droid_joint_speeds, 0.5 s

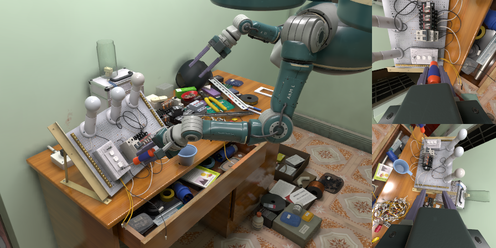R joints 53 8 -57 88 -137 64 127, 439 96 431, 43 57 -69, 75 19 63, 42. L joints -5 14 40 88 -141 52 61, 354 454 271, 72 16 -67, -63 -25 -73, 25. Torso joints 684. Camera -317 1025 909, 56 -65 -51, -75 -66 0

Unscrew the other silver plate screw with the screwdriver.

[0.00, 0.00, 0.00, 0.00, 0.00, 0.00, 0.00, 0.47, -0.39, 0.56, -0.60, 0.00, 0.14, -0.56, -1.47, 1.00, 0.000]
